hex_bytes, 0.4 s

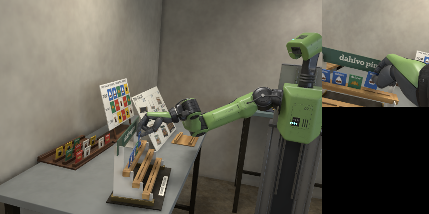R -48 374 1057, -49 83 -28, -87 -41 29, 0, tips 21 51 119, 20 62 126, 5 34 76, -9 33 67. Base. Camera 552, 2 23 97, 100 -7 0

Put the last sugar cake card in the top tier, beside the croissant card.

7DA7B3878800800800FFF800800800800800800800800800800800800800800800
